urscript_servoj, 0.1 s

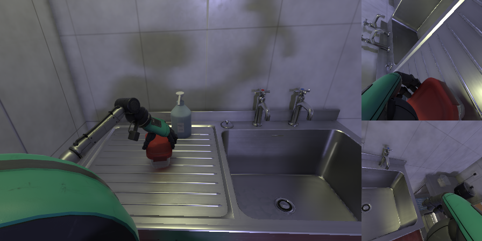R joints 122 1 -83 47 -100 90 -135, 589 28 444, 0 0 -100, 100 0 0, 96, tips 15 -12 123, 21 106 124, 4 106 125, -13 107 122, -28 104 102. L joints -8 58 32 90 70 -73 -55, 419 590 75, 7 32 -94, -85 51 11, 92, tips 15 8 124, 21 -99 125, 4 -99 125, -13 -93 122, -27 -94 107. Torso joints 319. Camera 87 69 508, 57 67 -47, 74 -67 -4
servoj([2.1375, 0.0229, -1.4418, 0.8166, -1.7537, 1.5699, -2.3571]) # right
rq_move(0) # right
set_thumb([0.015, -0.012, 0.123]) # right
set_index([0.021, 0.106, 0.124]) # right
set_middle([0.004, 0.106, 0.125]) # right
set_ring([-0.013, 0.107, 0.122]) # right
set_little([-0.028, 0.104, 0.102]) # right
servoj([-0.1436, 1.0104, 0.5531, 1.5762, 1.2232, -1.2715, -0.9523]) # left
rq_move(10) # left
set_thumb([0.015, 0.008, 0.124]) # left
set_index([0.021, -0.099, 0.125]) # left
set_middle([0.004, -0.099, 0.125]) # left
set_ring([-0.013, -0.093, 0.122]) # left
set_little([-0.027, -0.094, 0.107]) # left
set_torso([0.319])

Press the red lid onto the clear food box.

servoj([-0.1609, 0.9602, 0.6110, 1.5647, 1.2594, -1.2596, -1.0080]) # left
rq_move(48) # left
set_thumb([0.015, -0.025, 0.127]) # left
set_index([0.021, -0.079, 0.127]) # left
set_middle([0.004, -0.088, 0.125]) # left
set_ring([-0.013, -0.088, 0.122]) # left
